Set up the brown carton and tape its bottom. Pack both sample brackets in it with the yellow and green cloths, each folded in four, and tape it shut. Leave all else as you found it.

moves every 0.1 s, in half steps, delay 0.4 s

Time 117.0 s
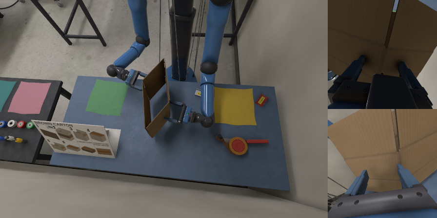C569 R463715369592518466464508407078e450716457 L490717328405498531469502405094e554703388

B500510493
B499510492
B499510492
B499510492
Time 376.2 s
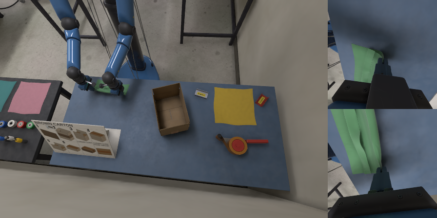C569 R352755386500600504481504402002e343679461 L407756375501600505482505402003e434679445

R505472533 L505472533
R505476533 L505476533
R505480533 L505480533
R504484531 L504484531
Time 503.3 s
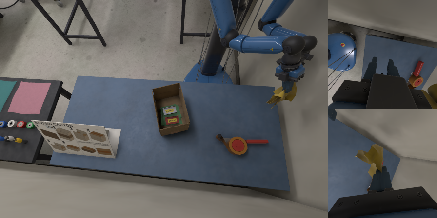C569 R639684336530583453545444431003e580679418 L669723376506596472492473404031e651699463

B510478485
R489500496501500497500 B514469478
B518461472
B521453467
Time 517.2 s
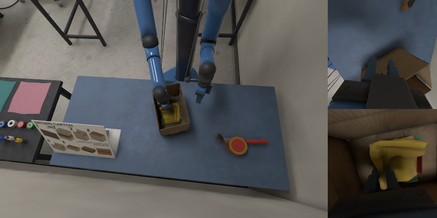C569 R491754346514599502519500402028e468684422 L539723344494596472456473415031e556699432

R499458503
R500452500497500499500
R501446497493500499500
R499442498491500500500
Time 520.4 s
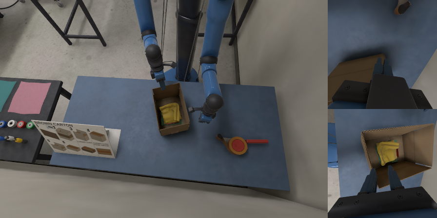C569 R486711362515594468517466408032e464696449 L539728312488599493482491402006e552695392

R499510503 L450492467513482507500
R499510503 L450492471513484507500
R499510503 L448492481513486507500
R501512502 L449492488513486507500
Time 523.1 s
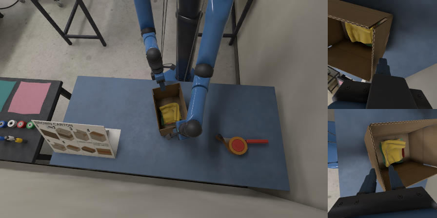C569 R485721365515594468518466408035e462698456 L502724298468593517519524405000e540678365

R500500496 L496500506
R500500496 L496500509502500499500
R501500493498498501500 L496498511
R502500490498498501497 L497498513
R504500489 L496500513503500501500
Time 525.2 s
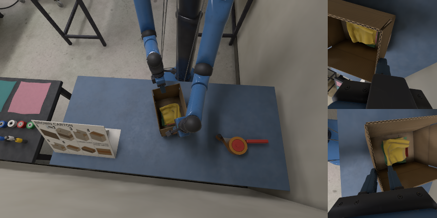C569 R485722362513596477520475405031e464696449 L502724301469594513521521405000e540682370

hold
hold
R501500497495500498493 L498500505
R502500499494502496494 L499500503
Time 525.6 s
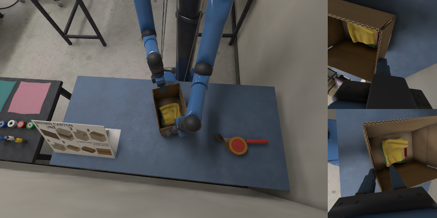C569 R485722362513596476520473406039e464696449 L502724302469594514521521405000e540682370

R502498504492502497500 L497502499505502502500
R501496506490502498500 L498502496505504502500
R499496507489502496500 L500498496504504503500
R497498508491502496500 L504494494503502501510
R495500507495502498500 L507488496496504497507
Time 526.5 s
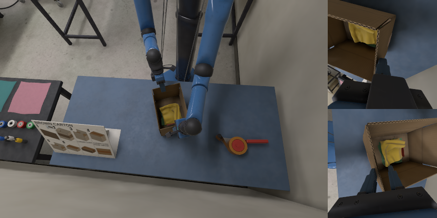C569 R485721364515593468518465408033e462698455 L501724301468593518518524405000e540680367

R488504499501506502500 L516480514487508496513
R490504498501506502500 L517488516487510497500
R490504498502506499500 L519496520488510499507
R488506499502506499500 L518500522490510498500
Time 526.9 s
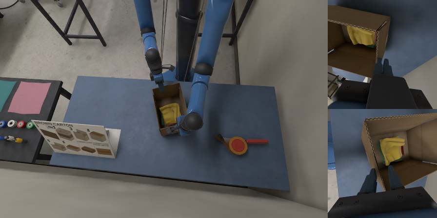C569 R483722364515593466515464408033e462698457 L504719301472595511516516403006e540682370

R488506499503506501500 L518502522490510498504
R487504497501506502500 L514508520493510499500
R487504497500506500500 L512516514497508499500
R488504499500506500500 L511524508504506500500
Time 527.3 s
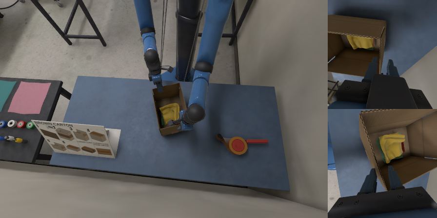C569 R481723364513593466511465407033e461698457 L508715304474597503510505401029e542686376

R490504498500506500500 L509530504509504500500
R490504498 L508530503509504500500
R490504498500504500500 L508528503509504500500
R488502499500504500500 L508522503507502501500
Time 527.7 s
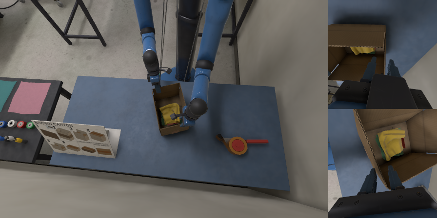C569 R478724363511594467506466406033e461698457 L512717309475597498502499400034e544690382

R487500497 L509514504
R487500497 L511508504
R487500497 L511502504
R489500496 L511500504
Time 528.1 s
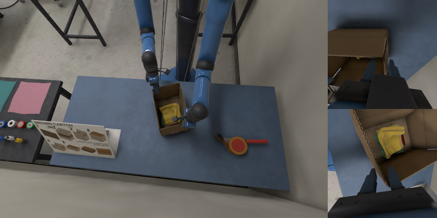C569 R476725363510594467503466406033e461698457 L513723309475597505499505400034e545689381

R489500496 L511500504
R492500497 L510502502
R495500498 L507502501
hold
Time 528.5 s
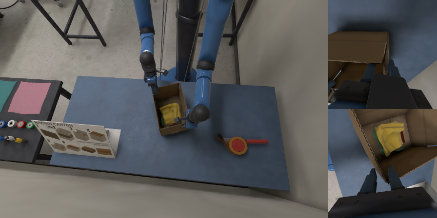C569 R472725363510594467502466406033e460698457 L516726310475597507498507400034e546690381

hold
hold
L501500502
R499500498
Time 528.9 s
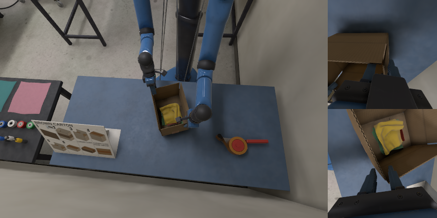C569 R471725362510594466502466406033e460698456 L518726310475597507498507400034e547690382

R500500496503502501500 L500500504
R501500493 L498500505
R502498490 L497500508499500498500
R502498490503500501500 L497500508
R503500492 L497500508
R506500490 L496500509
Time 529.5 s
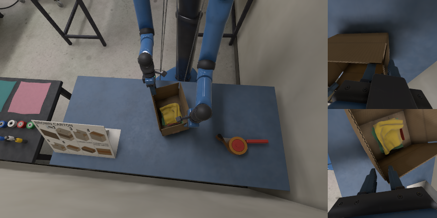C569 R471725361510594467501467406033e460698456 L518726311475597507498507400034e547690382

R509498491500498500500 L493500508500498500500
R510498493500496500500 L490500507
R510498493 L490498507500498500500
R513498494499496498500 L488498508503498501500
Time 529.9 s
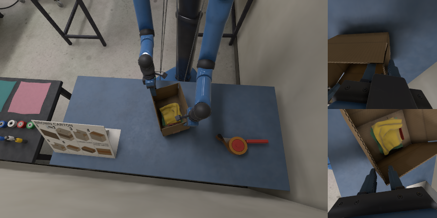C569 R471725359509595469501469405033e460698453 L517726312476597506499506400034e547691384

R513498494 L487498506503496501500
R512496492497498499500 L487498506
R512496492497496499500 L488500508503498501500
R513496494497496499500 L489500510503498501500
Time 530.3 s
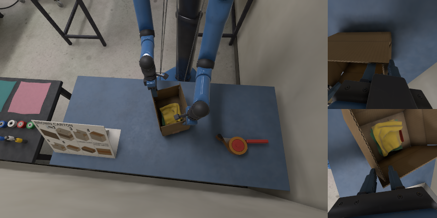C569 R473725358509595470503469405033e461697451 L516726314476597506500506400034e546692385

R514498493 L488500508503498501500
R513498491497498499500 L487500509503498501500
R512498492496496497500 L487500509504498503500
R512500492 L488502508505498502500
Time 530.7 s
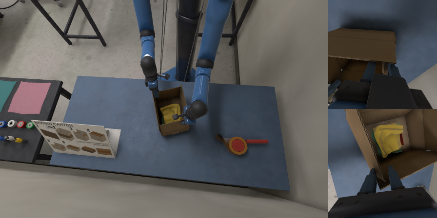C569 R475725357510595470506469405034e461697450 L514726315476597506504507400035e546692386

R512500492497498499500 L487502506504498500500
R513500491497498499500 L486502507503496501497
R513502491497498499500 L486504507504496503500
R513502494497498499500 L486504507505498502500
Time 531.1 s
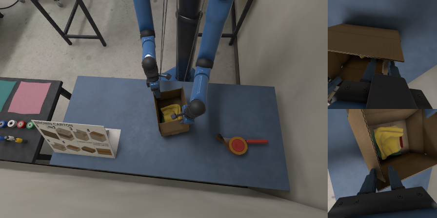C569 R477725355511594469509468406033e462696449 L512726316476597507506509401034e545692386

R513502494497496499500 L486504507505498502500
R512502492 L487504506505496502500
R514502493497498499500 L487502506
R514502493496498497497 L487502506503498501500
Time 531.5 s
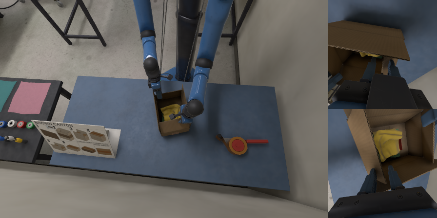C569 R479725354512594469510467406033e462696448 L510726317475597508509510401034e544692386

R513502494496498497500 L487504506504496503500
R513502494497496499500 L487504506505496502500
R513502494 L487502506
R510502493497498499500 L489502505503498501500
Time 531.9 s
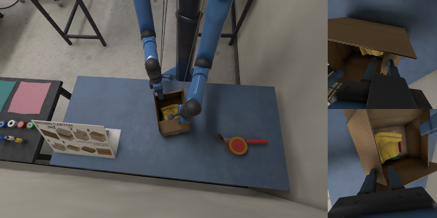C569 R482726353513594468512466407033e463696447 L507727318475596510511513401032e543692386

hold
hold
R505500497 L496504502
R509502496 L496504502504500503497
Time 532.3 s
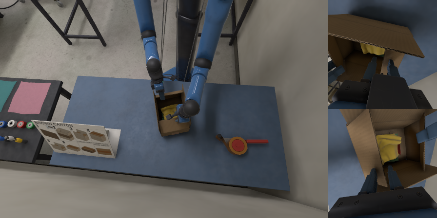C569 R484726352513593467514465407031e463696447 L505727319475596511513515402032e543692386

R512504492 L495506503506500504500
R514506488496498497497 L492510502506498504495
R518508487 L489510501507498505500
R519508488 L490510503507498505500
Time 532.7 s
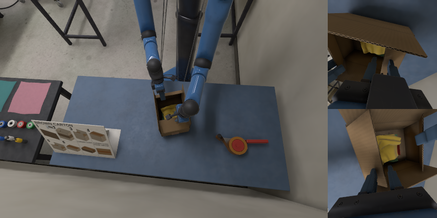C569 R485726352513593467514465407031e464696447 L504727319474596512514515402032e543692386

R519506488498500496496 L492510502506498504500
R519508488 L492512502507498505497
R514510488 L490512503507500505500
R510514488502500499500 L492512502507500505500
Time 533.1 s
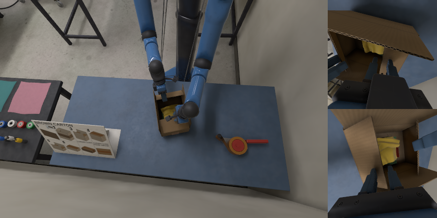C569 R487727350514593466515464408031e464695446 L503729320472595516514520403027e543691385

R507516487504500500500 L494514501509500504500
R505518488504498500500 L494516501510500502497
R504518489505498502500 L496516500510500502500
R502518490507500501500 L496516500511498504497
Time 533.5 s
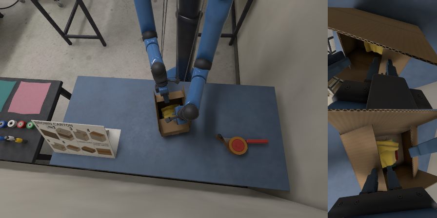C569 R490729348515593465514463408027e465695444 L501730320469593520515525404024e542691384

R503516492 L496516496510498502500
R502514495504500500500 L496514491507500501497
R500514496504500500500 L494512487505500502500
R500516496504500500500 L494514487506500504497
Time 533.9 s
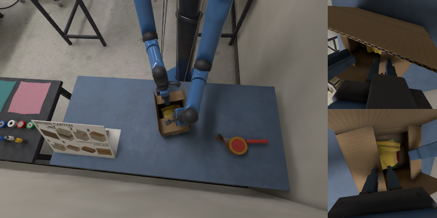C569 R491733345514594470515468407027e466693440 L500733321468591527514533407018e542689381

R501516497504500500500 L496512487506500504500
R501516497506500499500 L496514487505500502500
R501518497507500501500 L497514486504500500500
R501518497505500502500 L497512486503500501495
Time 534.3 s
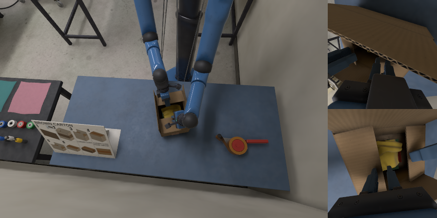C569 R491735344514595473515471406027e467692438 L500736319467589532514538409011e541687378

R499518498504500500500 L498510487503500501500
R500518500504500500500 L499510494
R500514500504500500500 L499508494
R500512500 L501506493
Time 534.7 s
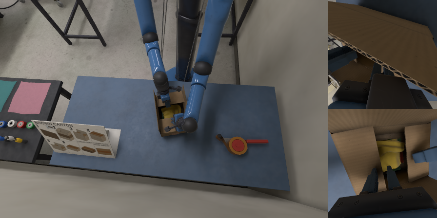C569 R492737344513596476515475404026e467691435 L499738318467587536514543411010e540684373

R500508500502500499500
hold
hold
R499502498502500499514
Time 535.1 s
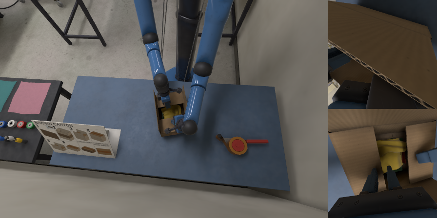C569 R492740344512597480516478404026e468690433 L499740317467586538514544411000e540683371

R498502496503500501524
R499504494503502501500
R500504491505502502528 L500502496500498500500
R498504492505500502500
R499504494505500502508 L500502496498500501500
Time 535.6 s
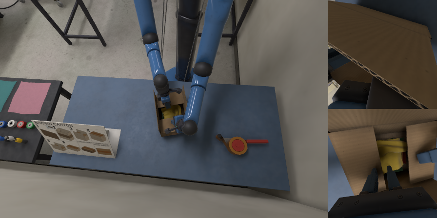C569 R492740343513597481516479404027e468690433 L499740317466586538513544411000e540683371

R498504492
R500504491503500501508
R501502488503500501500
R499504489503500501506
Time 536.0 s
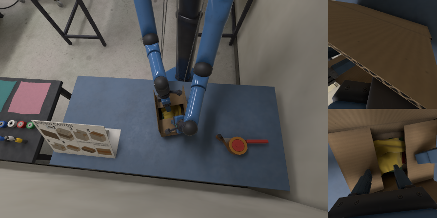C569 R492740341512598483515482403059e468688429 L499740316466586538514545412001e540683371

R500502487502500499500
R501502488502500499505
R503502487
R501504488501500502504
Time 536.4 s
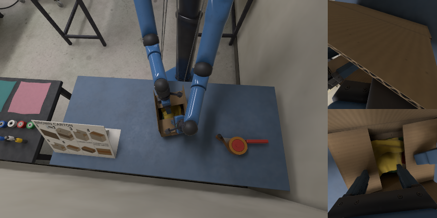C569 R492740340511599487515485402075e469686426 L499740316466586538514544411001e540683371

R503504487503500501500
R503504487502500499503
R502502486
R501504488500500500500
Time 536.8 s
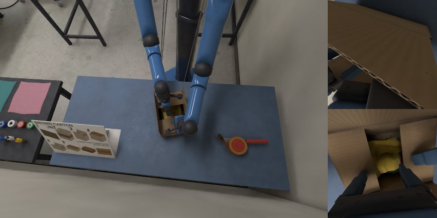C569 R492740338511599489515487402087e469684423 L499740316466586538514544411001e540683371

R502502490
R501502493500500500500
hold
hold
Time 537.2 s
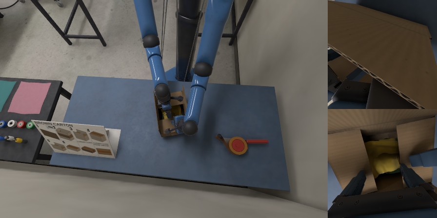C569 R492741335511599491515489402094e470681419 L499740316466586538514544411001e540683371

R501502497
hold
hold
L504500498
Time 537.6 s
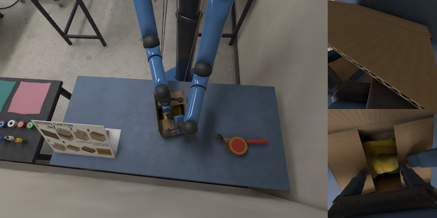C569 R492741334510599492515490402094e470680417 L499740316466586538514544411001e540683371

L505498497497500499500
L512496496495500498500
L515494495492500497500
R499502498 L519488493487500497500
R501504497500500500500 L521480492486498498500
R500504496503500501500 L520468490481498498495
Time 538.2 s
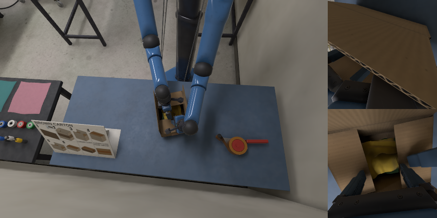C569 R493741334510599492515490402094e470680417 L499739316466587537514543411001e540683371

R502504495504498500500 L519460488477500498500
R501506493504498500500 L519456488476500501500
R502508495504500500500 L520454490476498501510
R502506495505500502500 L524456495479498502510
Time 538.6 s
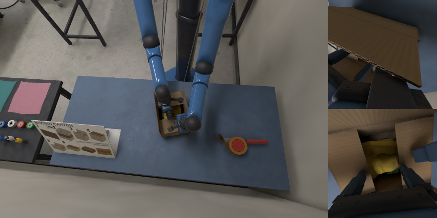C569 R493741334510599492515491402094e470680417 L503735314467590528515534407001e542686375

R500506496 L529456499478500504519
R502506495504500500500 L531458504479500506500
R501508497504500500500 L531460509479500508529
R501506497503500501500 L531468513481500512500
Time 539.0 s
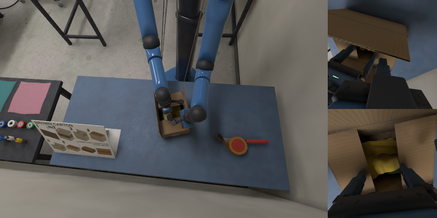C569 R493741333510599496515495401094e471677413 L508725312466594510516516402000e545690381

R501506497503500501500 L531476522483500515531
L530486532487500520500
L528494538490502525517
L527500540492502524500
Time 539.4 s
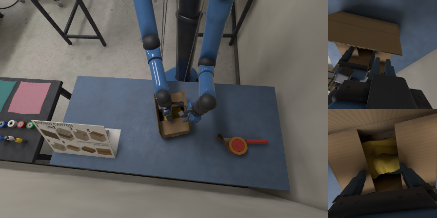C569 R493742332509600500516498401094e472673410 L515716313460592494515500401024e549693388

L524502539494502523508
L513504536496502520500
L504508534499500516505
L498514532503500514500
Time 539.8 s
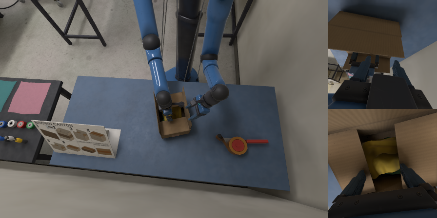C569 R493742332509600501515500401094e472672409 L522713321446583486515493401062e554697400

L495516530504500513504
L494516528506502513500
L495516525505502511500
L494512519504500509500
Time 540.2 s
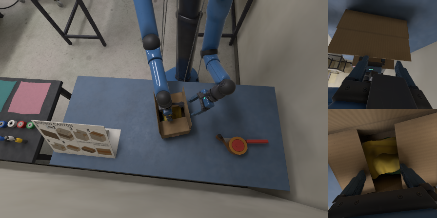C569 R493742332508600501515500401094e472672409 L525714329434574485516494401074e555699411

L497506513503500505500
L498504505
hold
hold
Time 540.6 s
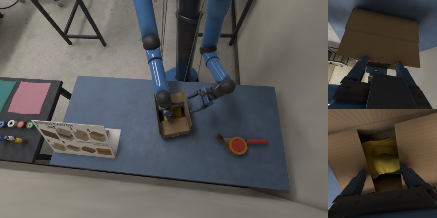C569 R493742332508600501515500401094e472672409 L524718335428568488515499401078e555700418

L502500499
hold
L499500498
L494500496
L491500496
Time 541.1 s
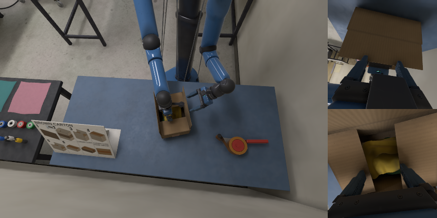C569 R493742332509600501515500401094e472672409 L523718336427567489515500401078e554700419

L491498496
L491498496
L489500496
L489502496
